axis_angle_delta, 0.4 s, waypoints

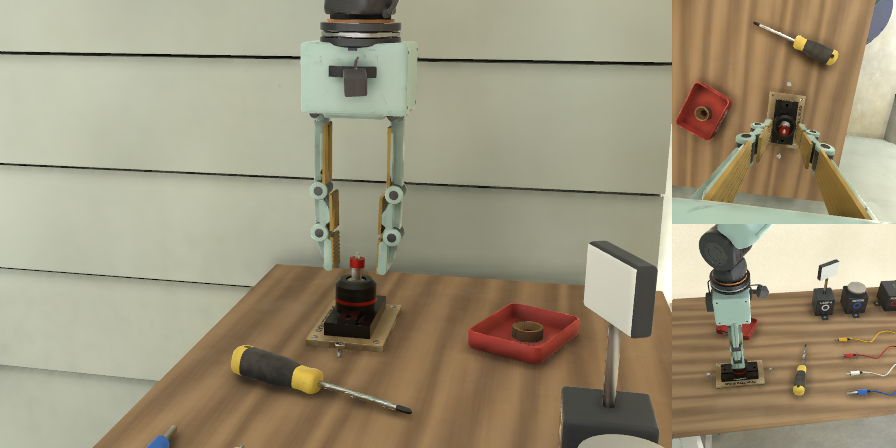R 734 -427 948, 0 0 -100, 1 100 0, 50. Camera -237 -620 1234, 94 21 -25, 22 -98 0

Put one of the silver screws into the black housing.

position: 7.8 -0.1 -1.5; rotation: -0.29 -0.21 0.94 0.3
